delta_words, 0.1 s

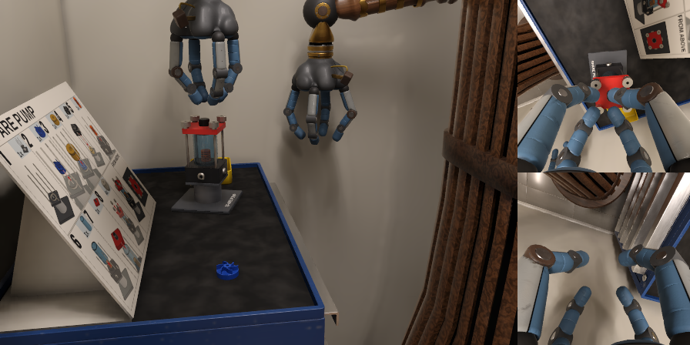R 141 279 1163, 0 100 0, -94 0 33, 66, tips 0 -43 179, 42 0 179, 0 42 179, -42 0 179. L -102 149 959, -1 100 0, -87 -1 -49, 24, tips 0 22 179, 22 0 179, 0 -22 178, -22 0 179. Base. Camera 382, -1 31 95, 100 2 0

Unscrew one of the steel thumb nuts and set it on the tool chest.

R right 0 open 1i501500501m500501501r499500501 L right 3 down 2 near 5 cw 26 tipright 1 open 1i500500500m500500500r500500500 B500500500
